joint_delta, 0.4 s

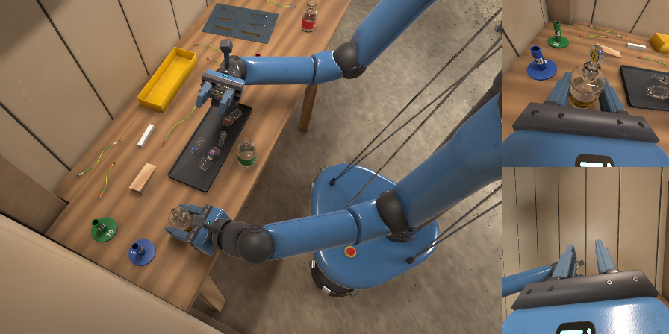R joints -12 21 77 117 -71 78, 567 84 246, 7 88 47, 97 -17 16, 37. L joints 20 6 96 46 -54 129, 641 278 43, 85 -31 -42, -35 -94 0, 52. Torso joints 649. Base. Camera 431 532 801, 6 -48 -88, -100 -9 -2

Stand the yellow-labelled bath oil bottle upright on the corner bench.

R500500499500500500500 L500499493504507494520 B500500500
